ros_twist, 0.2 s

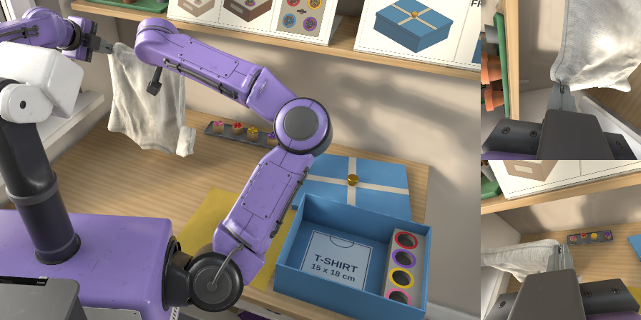R 578 -119 366, 82 -8 -56, -16 -98 -10, 3. L 647 101 352, 77 -28 -57, -54 18 -82, 4. Base. Camera -364 -311 841, 77 4 -64, 7 -100 1

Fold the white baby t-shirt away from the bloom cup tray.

right_twist: {linear: {x: 0.000, y: 0.000, z: 0.000}, angular: {x: 0.00, y: 0.00, z: 0.00}}
right_gripper: {position: 0.005}
left_twist: {linear: {x: 0.000, y: 0.000, z: 0.000}, angular: {x: 0.00, y: 0.00, z: 0.00}}
left_gripper: {position: 0.006}
cmd_vel: {linear: {x: 0.000, y: 0.000}, angular: {z: 0.00}}
